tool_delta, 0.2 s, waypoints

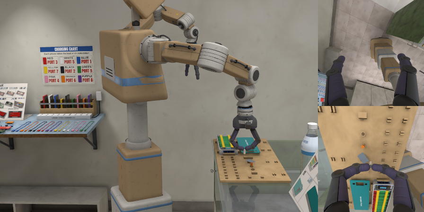R 322 517 1481, 0 100 0, -100 0 9, 2, tips 0 -10 130, 0 9 130. L 175 313 2188, 0 100 0, 35 0 -94, 126, tips 0 75 146, 0 -74 147. Base. Camera 580, -1 22 98, 100 3 0

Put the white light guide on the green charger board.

R451518500499500500498t500502499i500497498 L500500500 B500500500
